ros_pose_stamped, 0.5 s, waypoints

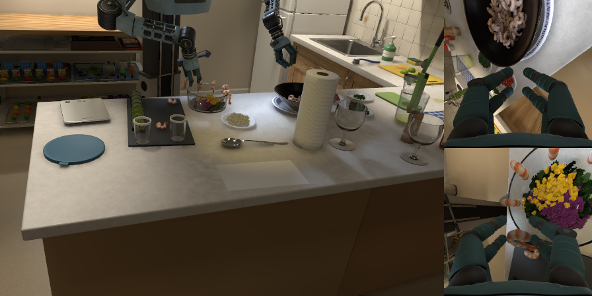R 340 -165 1026, -24 40 -89, 87 -32 -38, 33, tips 19 -25 131, 19 24 130, -19 28 131, -19 -28 131. L 511 308 1073, 57 12 -81, -80 -13 -58, 15, tips 19 16 131, 19 -15 131, -19 -16 131, -19 15 131. Base. Camera 1549 -1264 1570, -59 65 -47, 71 70 9
right_pose: {position: {x: 0.3400, y: -0.1654, z: 1.0257}, orientation: {x: -0.811, y: -0.533, z: -0.011, w: 0.239}}
right_gripper: {position: 0.0331}
right_thumb: {thumb_x: 0.0186, thumb_y: -0.0249, thumb_z: 0.1307}
right_index: {index_x: 0.0186, index_y: 0.0244, index_z: 0.1305}
right_middle: {middle_x: -0.0186, middle_y: 0.0277, middle_z: 0.1311}
right_ring: {ring_x: -0.0186, ring_y: -0.0277, ring_z: 0.1309}
left_pose: {position: {x: 0.5110, y: 0.3076, z: 1.0728}, orientation: {x: -0.729, y: 0.612, z: -0.188, w: 0.242}}
left_gripper: {position: 0.0147}
left_thumb: {thumb_x: 0.0185, thumb_y: 0.0157, thumb_z: 0.1311}
left_index: {index_x: 0.0186, index_y: -0.0151, index_z: 0.1313}
left_middle: {middle_x: -0.0186, middle_y: -0.0157, middle_z: 0.1310}
left_ring: {ring_x: -0.0186, ring_y: 0.0153, ring_z: 0.1308}
base: {forward: 0.0000, left: 0.0000, turn_left: 0.000}

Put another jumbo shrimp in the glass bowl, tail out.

right_pose: {position: {x: 0.3432, y: -0.1631, z: 1.0028}, orientation: {x: -0.808, y: -0.536, z: -0.010, w: 0.243}}
right_thumb: {thumb_x: 0.0186, thumb_y: -0.0254, thumb_z: 0.1310}
right_index: {index_x: 0.0186, index_y: 0.0247, index_z: 0.1306}
right_middle: {middle_x: -0.0186, middle_y: 0.0235, middle_z: 0.1308}
right_ring: {ring_x: -0.0186, ring_y: -0.0248, ring_z: 0.1303}
left_pose: {position: {x: 0.5107, y: 0.3069, z: 1.0731}, orientation: {x: -0.729, y: 0.612, z: -0.188, w: 0.243}}
left_gripper: {position: 0.0154}
left_thumb: {thumb_x: 0.0185, thumb_y: 0.0160, thumb_z: 0.1312}
left_index: {index_x: 0.0186, index_y: -0.0155, index_z: 0.1310}
left_middle: {middle_x: -0.0186, middle_y: -0.0158, middle_z: 0.1309}
left_ring: {ring_x: -0.0186, ring_y: 0.0157, ring_z: 0.1307}
base: {forward: 0.0003, left: 0.0005, turn_left: 0.000}
